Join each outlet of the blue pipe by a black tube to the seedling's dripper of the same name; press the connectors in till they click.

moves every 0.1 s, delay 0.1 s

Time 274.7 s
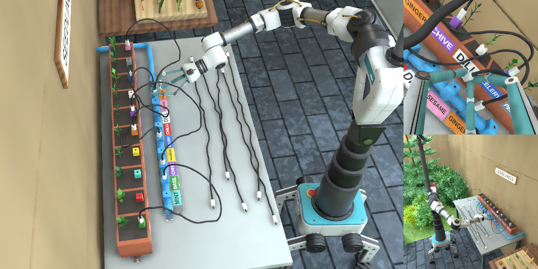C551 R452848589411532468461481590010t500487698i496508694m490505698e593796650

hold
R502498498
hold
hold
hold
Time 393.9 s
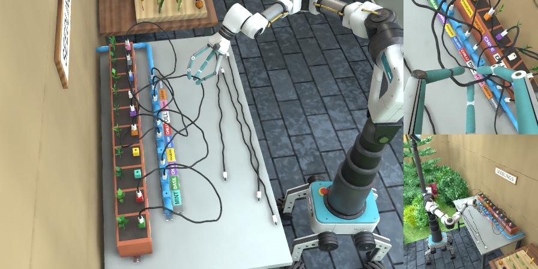C551 R494821579444575465437490577027t500480700i517510699m482510700e608782658

R507493503506500491500
R510491504508500487500
R512490505510500484500
R513489506511500482500
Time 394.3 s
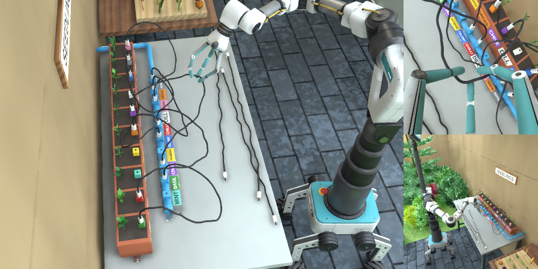C551 R497819581453583470436492577027t500480700i517510699m483510700e604779656

R513489506512500482500
R513489506512500482500
R513490505512500482500
R512490506512500482500
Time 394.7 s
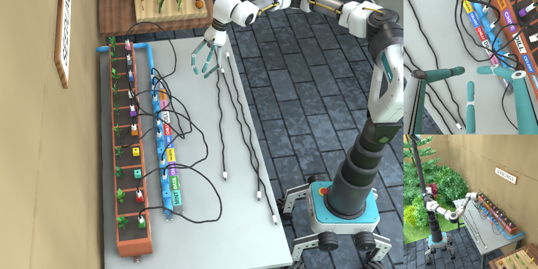C551 R503817585473595483435495576027t500480700i517510699m483510700e595773650

R512490505511500482500
R511490505511500483500
R510493504509500487500e483483482
R507494503506500491500e490484489
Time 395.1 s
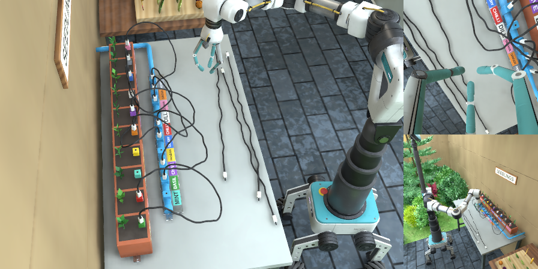C551 R507815587492599494434499575027t500480700i517510699m483510700e587767641

R505496502503500495500
hold
hold
hold
